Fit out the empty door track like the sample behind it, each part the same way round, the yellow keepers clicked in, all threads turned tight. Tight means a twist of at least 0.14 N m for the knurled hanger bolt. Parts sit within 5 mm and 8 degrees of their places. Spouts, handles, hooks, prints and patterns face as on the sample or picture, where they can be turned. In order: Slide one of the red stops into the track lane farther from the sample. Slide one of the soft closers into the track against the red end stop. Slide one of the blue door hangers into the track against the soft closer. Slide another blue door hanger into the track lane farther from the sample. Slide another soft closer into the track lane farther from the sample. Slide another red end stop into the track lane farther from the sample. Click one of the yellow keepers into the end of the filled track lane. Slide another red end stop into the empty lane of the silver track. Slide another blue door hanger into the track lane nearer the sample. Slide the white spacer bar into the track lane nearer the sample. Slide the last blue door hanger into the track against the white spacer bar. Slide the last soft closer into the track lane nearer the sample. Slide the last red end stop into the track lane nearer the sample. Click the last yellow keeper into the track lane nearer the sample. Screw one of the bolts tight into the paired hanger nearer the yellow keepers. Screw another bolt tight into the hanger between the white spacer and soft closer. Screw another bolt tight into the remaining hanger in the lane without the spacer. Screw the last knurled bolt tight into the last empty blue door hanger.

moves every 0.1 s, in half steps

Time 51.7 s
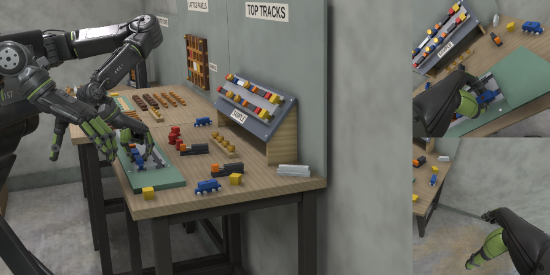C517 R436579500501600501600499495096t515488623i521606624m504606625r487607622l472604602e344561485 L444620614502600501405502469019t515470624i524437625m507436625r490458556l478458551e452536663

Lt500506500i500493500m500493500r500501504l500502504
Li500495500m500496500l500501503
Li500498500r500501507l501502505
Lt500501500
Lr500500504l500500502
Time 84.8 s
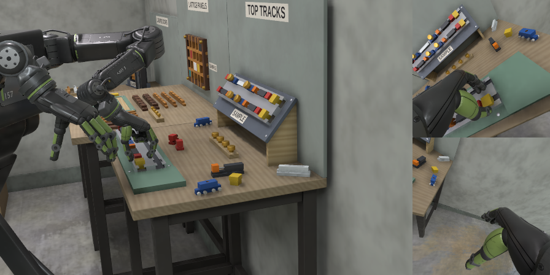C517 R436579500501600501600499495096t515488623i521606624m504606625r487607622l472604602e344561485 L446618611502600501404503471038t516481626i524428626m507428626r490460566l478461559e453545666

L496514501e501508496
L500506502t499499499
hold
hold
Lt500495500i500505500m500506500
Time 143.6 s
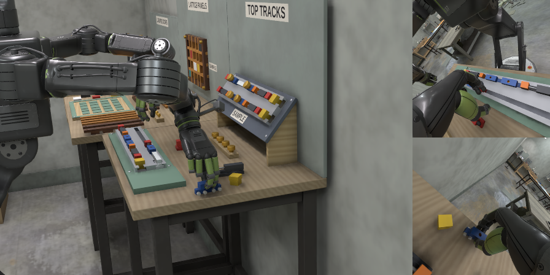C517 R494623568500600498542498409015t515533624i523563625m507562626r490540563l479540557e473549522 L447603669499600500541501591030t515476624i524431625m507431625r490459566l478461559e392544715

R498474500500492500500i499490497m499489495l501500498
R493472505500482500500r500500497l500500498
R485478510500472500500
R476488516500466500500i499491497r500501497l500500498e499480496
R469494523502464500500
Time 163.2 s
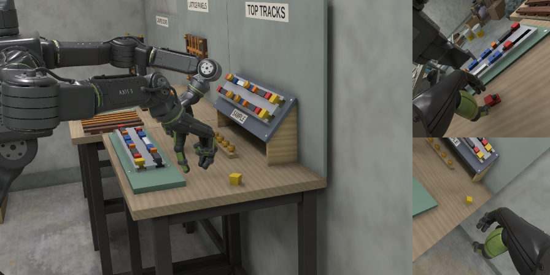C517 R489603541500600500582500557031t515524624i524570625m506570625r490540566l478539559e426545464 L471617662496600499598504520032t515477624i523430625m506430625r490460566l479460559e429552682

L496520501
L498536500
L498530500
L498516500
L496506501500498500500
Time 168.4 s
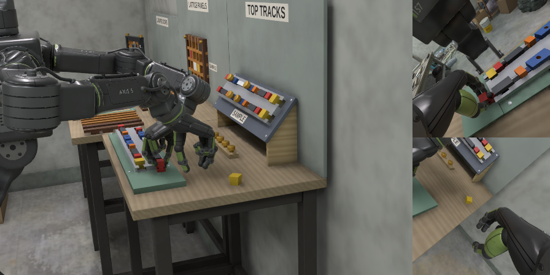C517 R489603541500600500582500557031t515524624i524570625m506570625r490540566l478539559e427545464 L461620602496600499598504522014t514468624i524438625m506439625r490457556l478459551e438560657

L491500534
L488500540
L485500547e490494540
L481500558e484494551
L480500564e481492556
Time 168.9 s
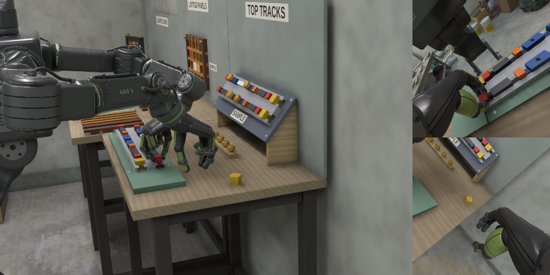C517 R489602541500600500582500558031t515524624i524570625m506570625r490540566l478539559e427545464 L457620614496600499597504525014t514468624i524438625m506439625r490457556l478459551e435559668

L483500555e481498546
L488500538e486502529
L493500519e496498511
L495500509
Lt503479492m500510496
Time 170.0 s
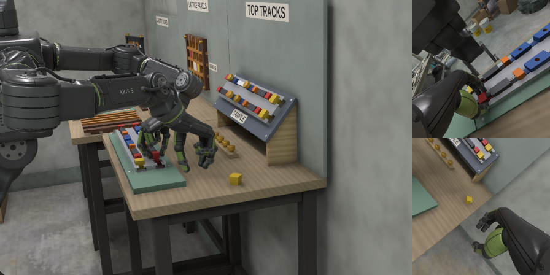C517 R489603542500600500582500558031t515524624i524570625m506570625r490540566l478539559e426545464 L455620621496600499597504525023t514473624i524434625m506434626r490457556l478459551e432558675

Lt500505500i500496500m500495500l500501503
Lt500502500r500502507l501502506
Lr500500504l500501503
Lt501500500r500500504l500500503
Ll500500502
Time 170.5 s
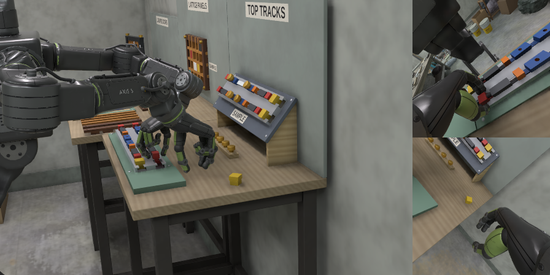C517 R489603542500600500582500558031t515524624i524570625m506570625r490540566l478539559e426545464 L455620621496600499597504525030t515476624i524431625m506431625r490459564l478460557e432558675

Lr500500502
Lr500500502
L498496500m501499500l500500501
R499498504500508500500 L498484502500498498500r500501501
R501498508500516500500t500496500i500504500m500504500 L497468507500496498500
R509496521500526498500 L492448528500488500500l501501501
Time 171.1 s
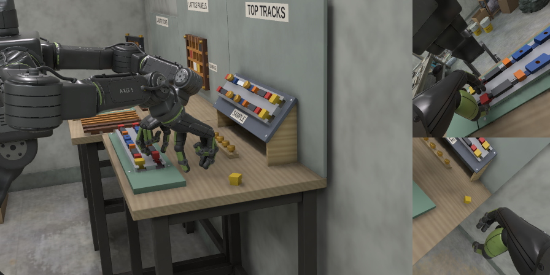C517 R489603542500600500584500554031t515524624i524570625m506570625r490540566l478539559e428545465 L456618621497600499597504526030t515476624i524431625m507430625r490460566l478460559e432557677

R520496535500534498500 L490434548500480500500m499500500
R526498548500536500500 L485438571500474498500e459466571
R531498556500536500500 L482454588500472500500e448470577
R534496557500538498500e582466568 L482476592500472500500e442484570
R533498555500538498500e579468576 L480490592502470500500e440494566
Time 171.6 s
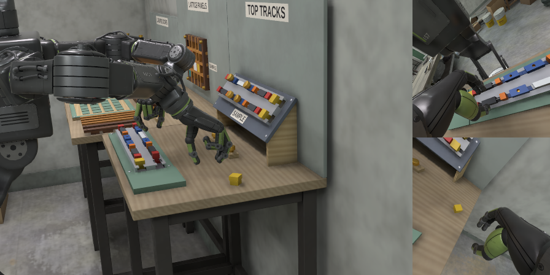C517 R497603555501600500598499521038t515520624i524574625m506573625r490540566l478539559e447536478 L452603641498600499588503548030t515476624i524431625m506430625r490460566l479461560e420550696

R533498555500538498500 L480496592502470500500e435498561
R533498555500538500500 L480500590502472500500e438498553
R534496557500538500500 L482500588502472500500e437496547
R532502558500538498500 L484498579500472498500
R531522554500536498500 L489498556500478498500
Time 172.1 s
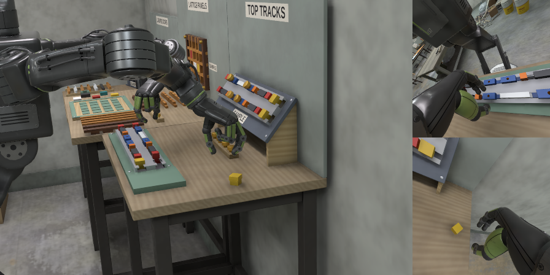C517 R506603569501600500599499489038t515520624i524574625m506573625r490540566l478539559e465532502 L448603663498600499573502569030t515476624i524431625m506430625r490460566l479461560e402549710

R528542548500536498500 L493498530502486500500
R522556535500536498500
R514558522500532498500e523534567 L498498500
R506542509500520500500e513524544
R500520502500508500500e505512519 L498498498500500500500
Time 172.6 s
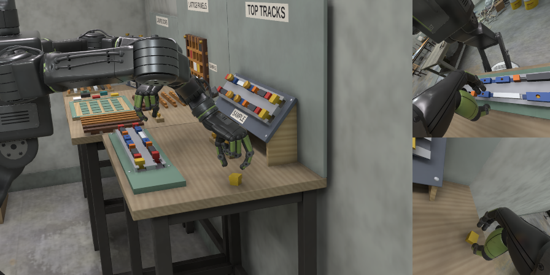C517 R513616580501600499590498457039t515520624i524574625m506573625r490540566l478539559e472539521 L447603669499600500566501575030t515476624i524431625m506430625r490460566l479461560e399549712

R498506498
hold
hold
R500498498
hold
hold
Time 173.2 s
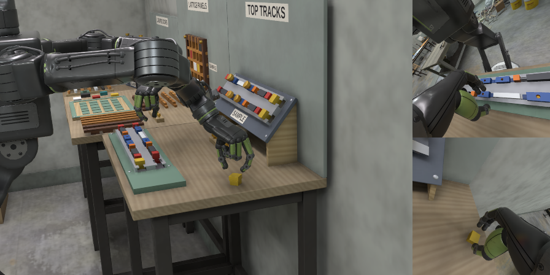C517 R513618580501600499590498456039t515520624i524574625m506573625r490540566l478539559e473540522 L447603669499600500566501575030t515476624i524431625m506430625r490460566l479461560e399549712

R499498496 L497498496
R499498494 L499498496
L499498496
hold
hold
hold
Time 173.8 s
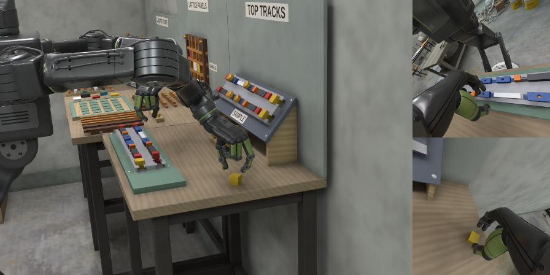C517 R513618579501600499590498456039t515520624i524574625m506573625r490540566l478539559e472540521 L447603669499600500566501575030t515476624i524431625m506430625r490460566l479461560e399549712

R498518498
R498536498
R498534498
R500518498
R498506498
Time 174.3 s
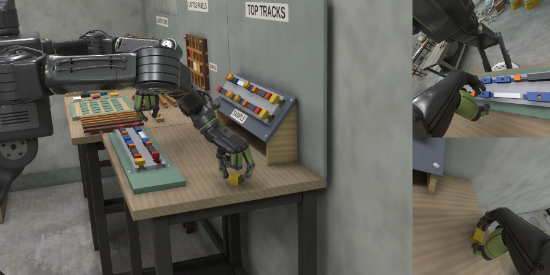C517 R513624579501600499590498456039t515520624i524574625m506573625r490540566l478539559e473544522 L447603669499600500566501575030t515476624i524431625m506430625r490460566l479461560e399549712

hold
hold
Rt500505500i500496500m500495500
hold
Ri500496500m500495500
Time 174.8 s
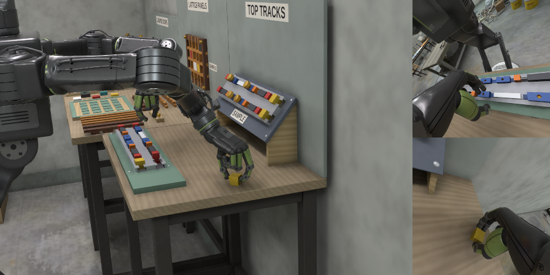C517 R513624579501600499590498456031t515524624i524570625m506569625r490540566l478539559e473544522 L447603669499600500566501575030t515476624i524431625m506430625r490460566l479461560e399549712

Rt500503500i499496500m500495500
Rt500503500i500496500m500495500
Ri500496500m500495500
Rt500498500i500496500m500499499
Ri500496500m500500499
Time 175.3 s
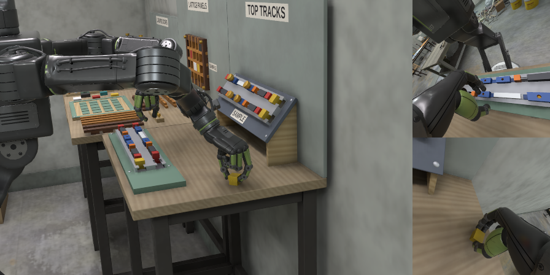C517 R513624579501600499590498456026t515524624i524565625m506565625r490540566l478539559e473544522 L447603669499600500566501575030t515476624i524431625m506430625r490460566l479461560e399549712

Rt500505499i499499500m500497499
Rt501517497i499496499m500492498r500501498l501501498
Rt502525493i499492497m499488496r500500497
Rt502526492i499489496m499487495r500500497l501501497
R498496498i498488496m499486494r500500497
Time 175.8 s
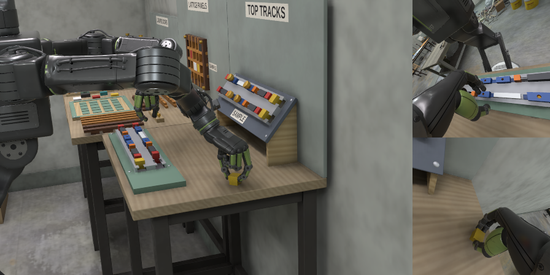C517 R513624579501600499590498456022t515527624i524564625m506563625r490540563l479540557e473544522 L447603669499600500566501575030t515476624i524431625m506430625r490460566l479461560e399549712

R496482501502498500500r500500497l500500498
R491466506502494500500r500500497l500500498
R468454517502484500500t502526491r500500497l500500498e497470492
R443452534504474501500e496468490
R424468545507470503500r500501497l500501498e498480500
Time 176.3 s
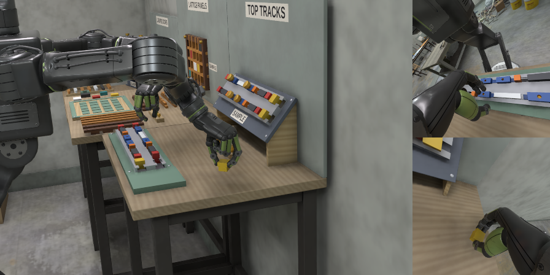C517 R504615585501600502595499470021t515527624i523564625m506563625r490540559l479540554e472538520 L447603669499600500566501575030t515476624i524431625m506430625r490460566l479461560e399548712

R417486552507470503500e502494510
R413498552505470503500e504500524
R416498554505470505500t502525491r500501499l500501498e505496530
R414498554505470505500
R413496552505468505500
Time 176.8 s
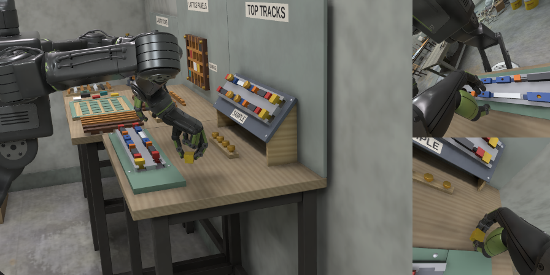C517 R480614600496600506600504498021t515528624i523564625m506563625r490542557l478542551e473537526 L447603669499600500566501575030t515476624i524431625m506430625r490460566l479461560e399549712

R413500552505468505500r500501499
R417500552505470505500
R422502547505470505500e501506546
R434506541503472506500e501504542
R457506525503480504500
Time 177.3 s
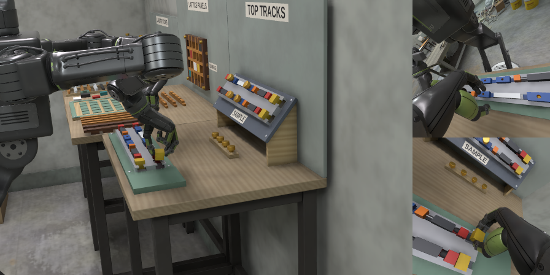C517 R460615613490599507596508526021t515528624i523564625m506563625r490542556l478542551e474539538 L447603669499600500566501575030t515476624i524431625m506430625r490460566l479461560e399549712

R481504509502490502500
R494502499
hold
hold
hold
R500500498502492500500
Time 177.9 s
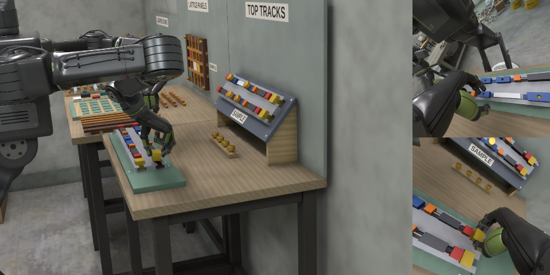C517 R458616614489599508595508529021t515528624i523564625m506563625r490542556l478542551e474540539 L447603669499600500566501575030t515476624i524431625m506430625r490460566l479461560e399549712

R502504498502486500500t501525492i499489497m499486494r499501500
R505504495
R507502493499498496500
R501500496497500492500
R496502499492500487500
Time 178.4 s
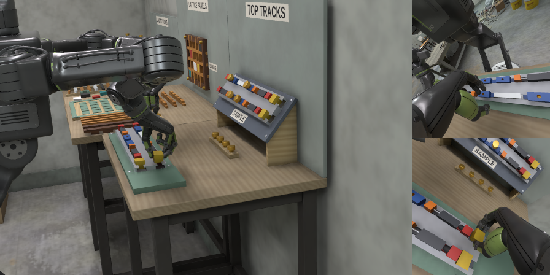C517 R460617613491599507594506535022t515527624i523564625m506563625r490543556l478542551e474540538 L447603669499600500566501575030t515476624i524431625m506430625r490460566l479461560e399549712

R494506501492500485500
R492508501492500485500
R492508499
R496508499497500496500
R498504498500500498500
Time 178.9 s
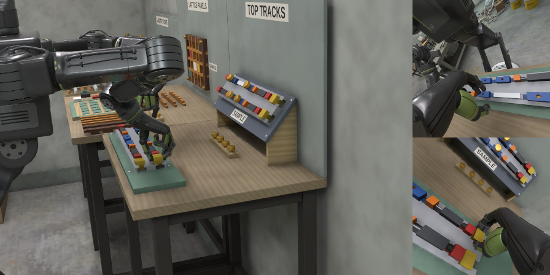C517 R459619614501600501594499535021t515527624i523564625m506563625r490543556l478542551e474542546 L447603669499600500566501575030t515476624i524431625m506430625r490460566l479461560e399549712

hold
hold
Rt500513496i500494498m500493497
Rt501500500i500499500m500499500
Rt500498500i500502500m500502500
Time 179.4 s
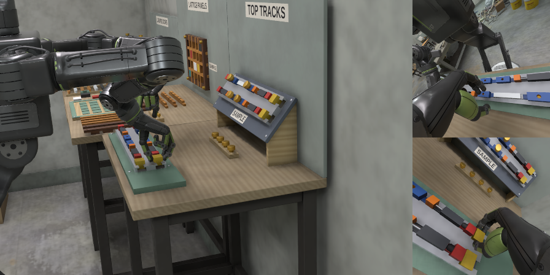C517 R459619614502600501594498534024t515526624i524565625m506564626r490543556l478542551e474542546 L447603669499600500566501575030t515476624i524431625m506430625r490460566l479461560e399549712

Rt500496500i500504500m500504500
Rt500494500i500507500m500508500r500499502l500499501
Ri500506500m500507500r500500504l501498505
Rt500496500i500503500m500504500r500499504l500499504
Rl501498504
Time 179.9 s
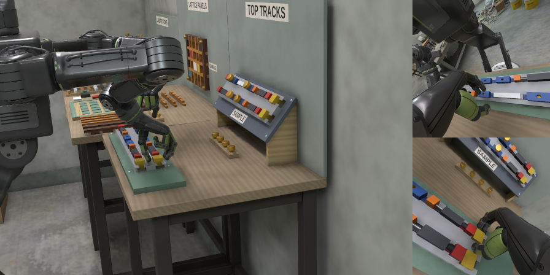C517 R458619614502600501594498535037t515521624i524572625m506572626r490542560l478540555e474542546 L447603669499600500566501575030t515476624i524431625m506430625r490460566l479461560e399549712

R500490498500504498500r501497504l501499504
R502476498501510496500m501499500l501499504e496484513
R511472502504510489500t500501500r500499504
R525480506507506481500t500502500
R527490506507502481500l500500501
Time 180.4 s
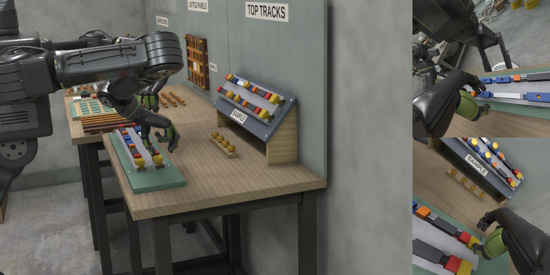C517 R463615615512599504595487528036t515521624i524572625m507572626r490540565l479539559e473539549 L447603669499600500566501575030t515476624i524431625m506430625r490460566l479461560e399549712

R512500502r500500501
R502510500
R500518498
R499526496e502532498
R499530496e503542495
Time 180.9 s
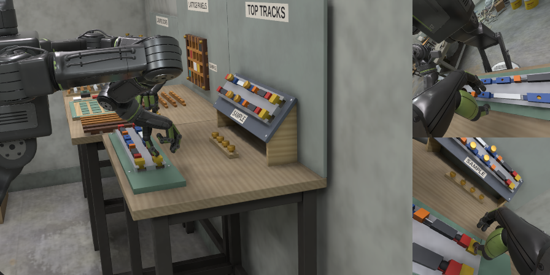C517 R463616616514599505595485529034t514523623i524572625m507572626r490540566l479539560e473542549 L446603669499600500566501575030t515476624i524431625m506430625r490460566l479461560e399549712

R503532495498500498500e500538500
R505532495t502497502
Rt503496503
hold
R505520493t504495503
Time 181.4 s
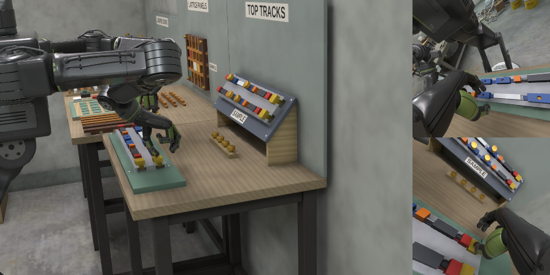C517 R463616616513599505595486529032t513525624i524572625m507572626r490540566l479539560e474544548 L446603669499600500566501575030t515476624i524431625m506430625r490460566l479461560e399549711

R505500493 L504498499
R495494493499502504500t504494502
R474498490496500515500
R466506487495500517500t501497500
R476516492496500511500t498501499
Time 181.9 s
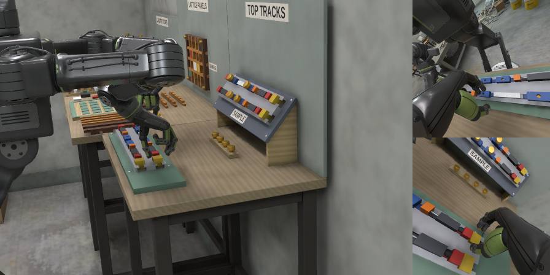C517 R459617614503600501596496529038t518519626i524572625m507572626r490540566l479539560e474544546 L447603669499600500566501575030t515476624i524431625m506430625r490460566l479461560e399549712

R489518496t498503499
R497512496t498503499e500502502
R500504498
hold
hold
Rt500506500i500495500m500494500
